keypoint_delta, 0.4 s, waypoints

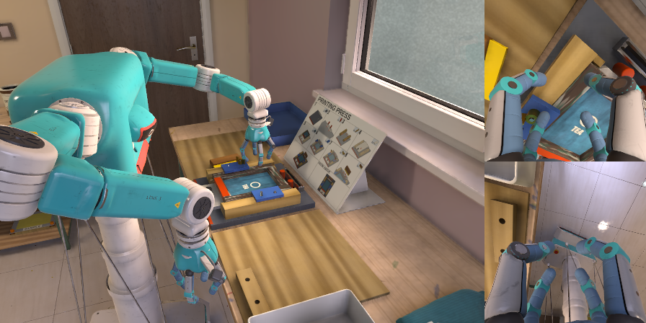R -108 581 536, 0 100 0, -97 0 23, 40, tips 0 -27 123, 27 0 123, 0 27 123, -27 0 123. L 33 613 1153, -1 100 1, 98 1 18, 64, tips 0 39 123, 39 0 123, 0 -39 124, -38 0 123. Base. Camera 703, -2 48 88, 100 3 0

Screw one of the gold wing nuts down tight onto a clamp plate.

R500500500504500498495500501t500500499i500500500m500500500r500500500 L464501488497499498506500501t500500500i500500500m500502499r501500500 B500500500
